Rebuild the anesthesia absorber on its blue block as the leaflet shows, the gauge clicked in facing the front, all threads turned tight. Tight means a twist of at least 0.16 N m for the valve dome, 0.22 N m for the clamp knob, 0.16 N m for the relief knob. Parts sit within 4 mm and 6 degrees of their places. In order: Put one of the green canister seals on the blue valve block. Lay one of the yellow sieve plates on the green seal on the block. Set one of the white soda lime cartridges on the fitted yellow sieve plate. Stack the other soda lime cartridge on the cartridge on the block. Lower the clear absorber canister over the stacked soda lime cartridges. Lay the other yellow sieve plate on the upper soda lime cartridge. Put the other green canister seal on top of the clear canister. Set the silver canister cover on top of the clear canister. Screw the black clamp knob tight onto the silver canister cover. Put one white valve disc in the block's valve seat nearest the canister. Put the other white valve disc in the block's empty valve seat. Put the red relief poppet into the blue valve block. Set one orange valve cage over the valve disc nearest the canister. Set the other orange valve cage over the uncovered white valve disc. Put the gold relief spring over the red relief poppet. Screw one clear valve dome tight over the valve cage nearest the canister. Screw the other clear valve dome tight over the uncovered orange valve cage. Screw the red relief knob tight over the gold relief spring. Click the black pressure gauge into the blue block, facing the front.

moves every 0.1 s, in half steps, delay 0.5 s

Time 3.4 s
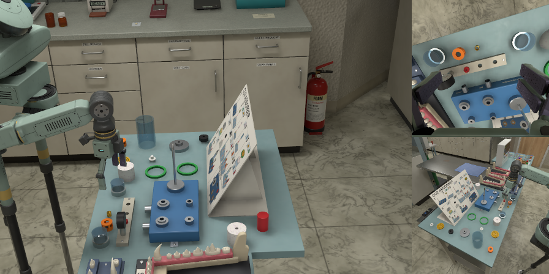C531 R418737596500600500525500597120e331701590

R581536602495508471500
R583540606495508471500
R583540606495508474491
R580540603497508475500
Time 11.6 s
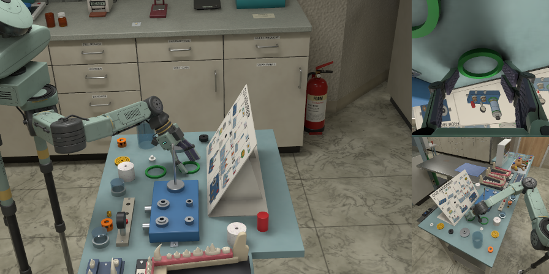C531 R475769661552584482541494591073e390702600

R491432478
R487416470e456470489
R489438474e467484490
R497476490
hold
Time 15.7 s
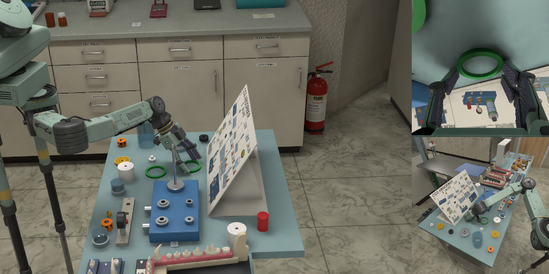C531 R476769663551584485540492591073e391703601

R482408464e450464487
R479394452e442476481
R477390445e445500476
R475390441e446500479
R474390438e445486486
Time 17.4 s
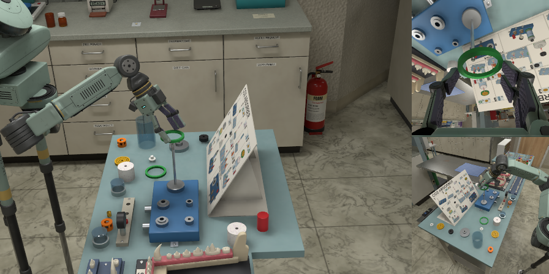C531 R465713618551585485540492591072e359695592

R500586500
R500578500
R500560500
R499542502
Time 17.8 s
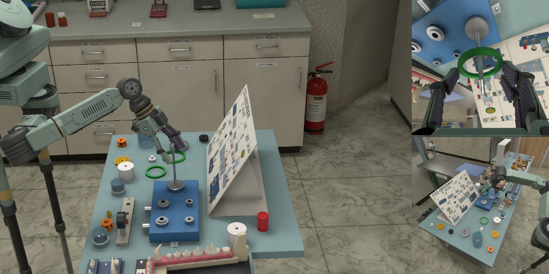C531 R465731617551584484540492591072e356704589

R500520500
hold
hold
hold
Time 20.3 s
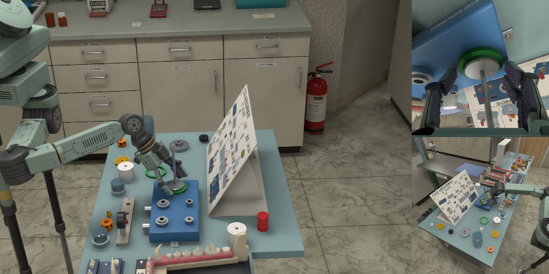C531 R465758616552584489540487591084e351718586

R465442506
R475454529
R496472562500502500500
R518490596500508503500
R537496611499516504500
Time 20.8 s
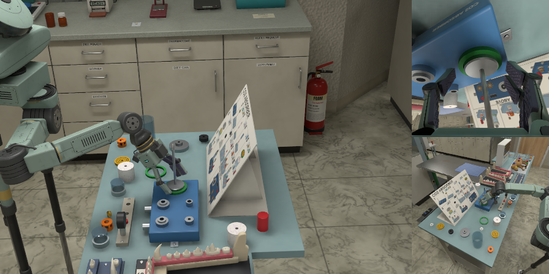C531 R463756617552584489540487591084e350717586

R548500622498518503500e636452535
R551500621499516502495e638458549
R551500621500514500500e633462560
R551498619500514500500
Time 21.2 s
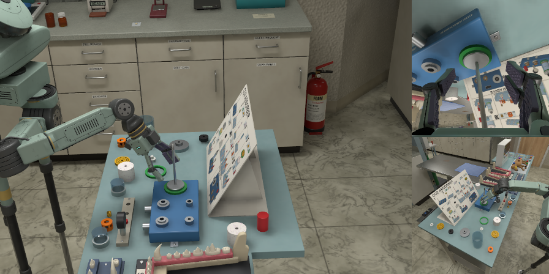C531 R459747623553584489540487591084e349711587

R551500621500512500500e628484582
R551502619499512502500e626514585
R554502621499514502500e621514599
R555502619498514499496e605502610
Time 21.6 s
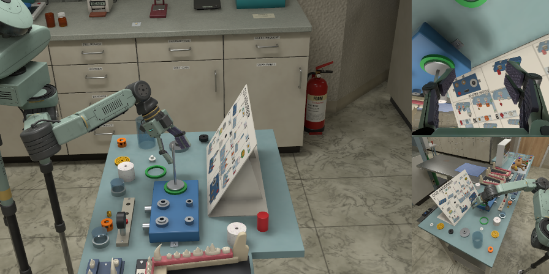C531 R467746648549585482551489585084e375701594

R557506616498514499500
R563512613498516499500
R573526603498514499500
R580538583500510497500
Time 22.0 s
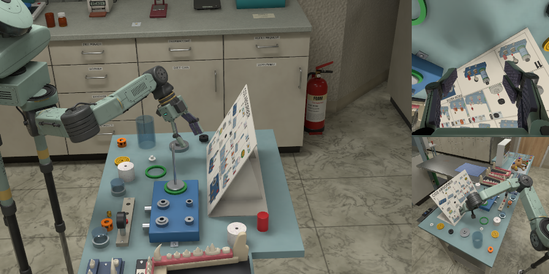C531 R478746672546586477559490580079e401697610

R581550559500510497500
R573552533500510497500
R558546516500508497500
R542534507
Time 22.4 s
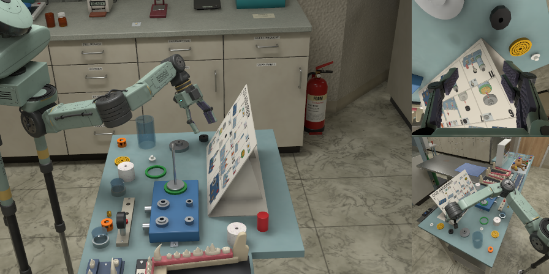C531 R490748697542586470568491573075e422698635

R523522503
hold
hold
hold
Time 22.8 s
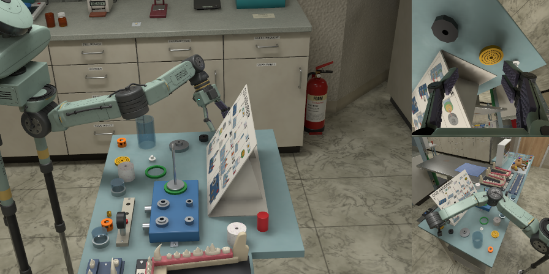C531 R506757710540585466574492566075e431704656

R501500498
R506510495
R512520491
R514526488
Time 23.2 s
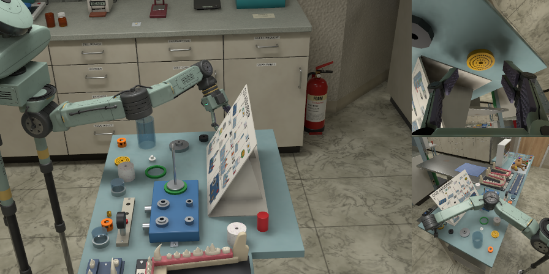C531 R511762712540585465575492565075e433708661

R511524488
R509520492
R508516493
R505508496
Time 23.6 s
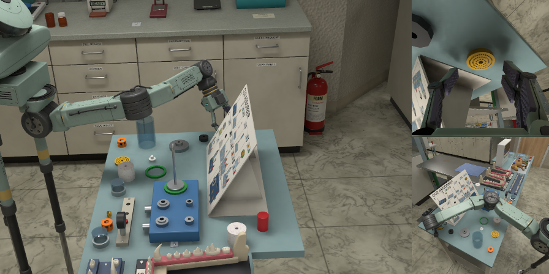C531 R512762711540584465575491565075e433708660

hold
R500500500
R500500500500500500476
hold
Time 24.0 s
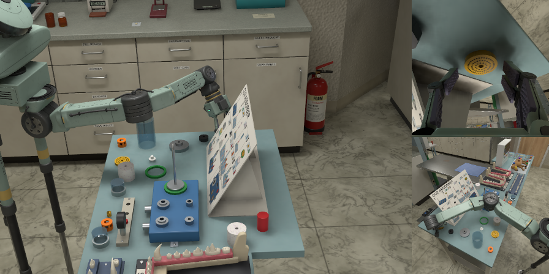C531 R514767709540585465575491565075e433710660

hold
hold
hold
hold
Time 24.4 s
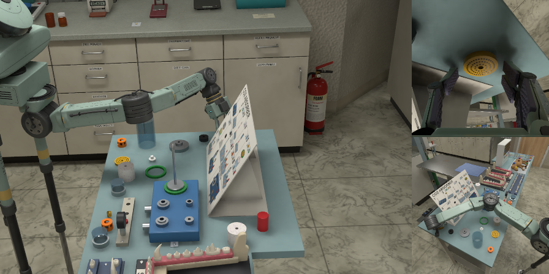C531 R515768708540585465575491565075e434711660

hold
hold
R492484501
R483462502
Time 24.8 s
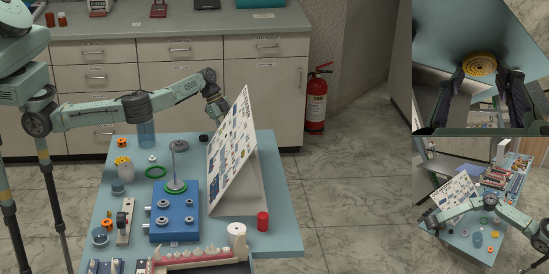C531 R515768708540585465575491565055e434711660

R462436504
R443420502e483458472
R430410490e477452460
R426410472e470448450
R429416444e459448429
R438428420e452456418
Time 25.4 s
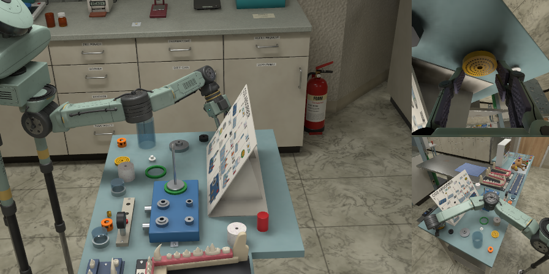C531 R514765709541584465575491565054e433709659

R448442403e446466412
R455450393e440474410
R459454386e433480409
R461460385e428486416
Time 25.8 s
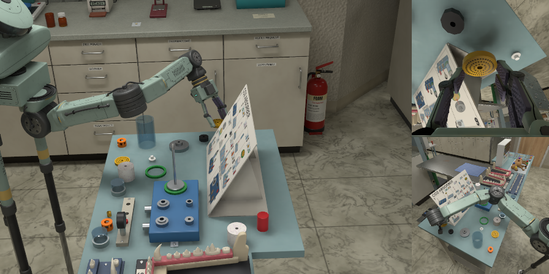C531 R500747707541584465575491566054e428699651

R463462384e425490420
R463462384e422494424
R463460384e422498431
R461460383
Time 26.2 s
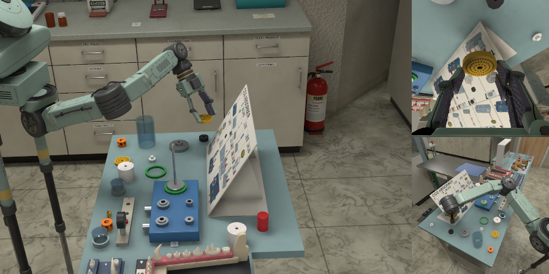C531 R489734688541584465575490566054e417691632

R463462384
R464460385
R463462387
R464466392
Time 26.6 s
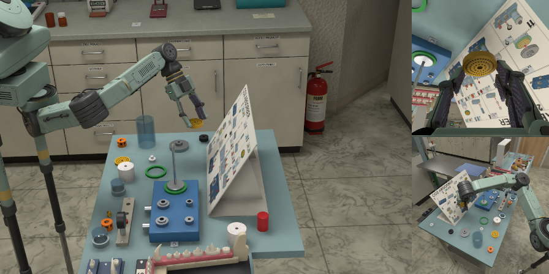C531 R481726665541584465575491566054e402689615

R470474404e440514470
R476482422e458516479
R485494446e469512484
R492506471
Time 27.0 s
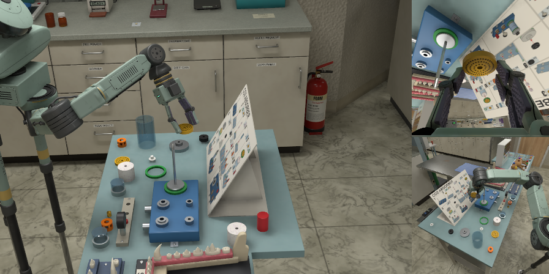C531 R473718641541585465575491566054e384690602

R496508489
hold
hold
hold
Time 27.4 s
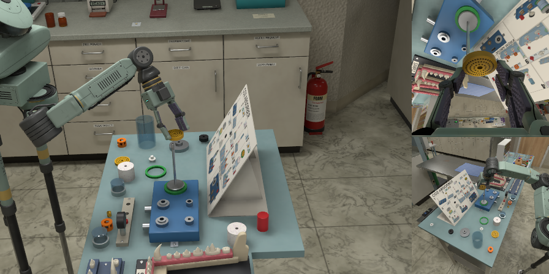C531 R467712621541585465575491565054e371693596

R500502500
R500506500
R500510500
R500510500
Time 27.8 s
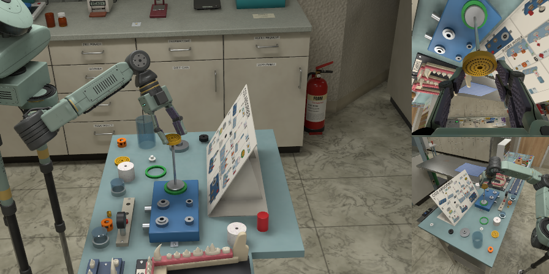C531 R465713617541585465575491566054e368694594

R500508500
R500508500
R500510500
R500510500
R500508500
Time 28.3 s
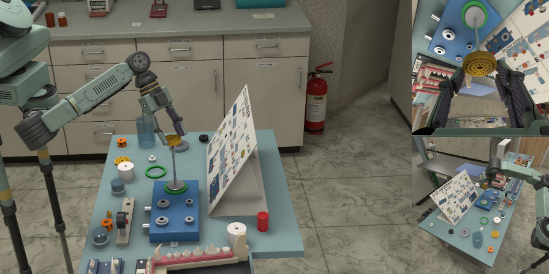C531 R465714617540584465575491565054e368694594

hold
hold
hold
R500516500
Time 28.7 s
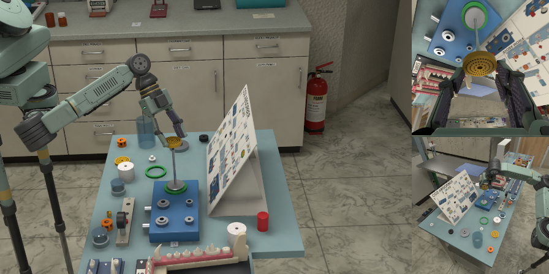C531 R465716617540584465575491565054e368695594

R500536500
R500558500
R500568500
R500576500
R500576500e497542488
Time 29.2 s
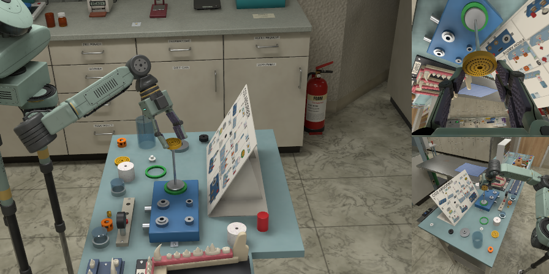C531 R465717617540584465575491565054e368695594

R500574500
R500574500
R498564499
R499552502
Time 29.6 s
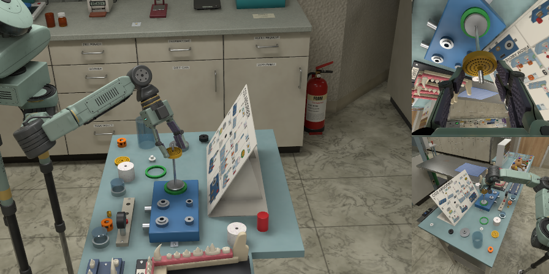C531 R465727617540584465575491565054e367700592

R500538500
R500528500
R500520500
R500518500
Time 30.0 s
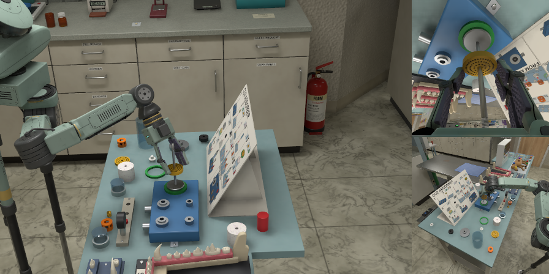C531 R466743617540584465575491565054e366708590

R500512500
hold
hold
R500498500500500500513
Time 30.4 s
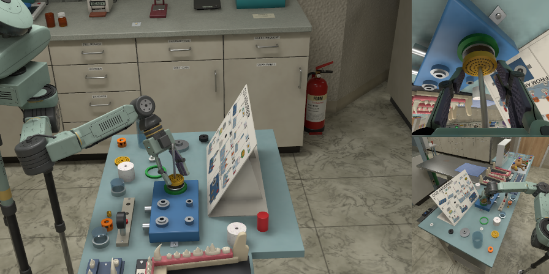C531 R466752617540584465575491565054e366712589

hold
hold
R500500500
R499498502
